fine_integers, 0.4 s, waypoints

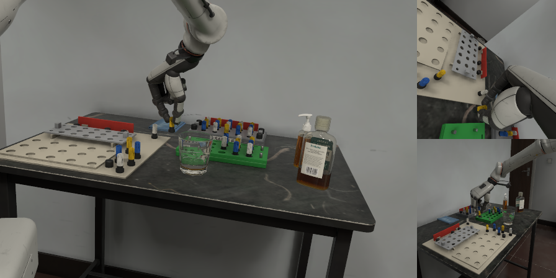R 740 -353 839, 16 -21 -96, 77 64 -2, 0, tips 21 50 177, 23 81 178, 9 62 100, -14 57 88, -30 56 80. Base. Camera -288 -203 1078, 93 -24 -27, -22 -97 9
73960,-35308,83915,12231,26285,-1895,9,2124,5035,17674,2272,8114,17847,885,6234,9983,-1381,5749,8843,-3042,5606,8013,0,0,0

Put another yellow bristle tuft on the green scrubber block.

67433,-42683,83838,14957,25978,-2401,0,2220,5568,17526,2352,7567,17686,920,6217,9869,-1462,5813,8753,-3030,5682,7974,0,1,2
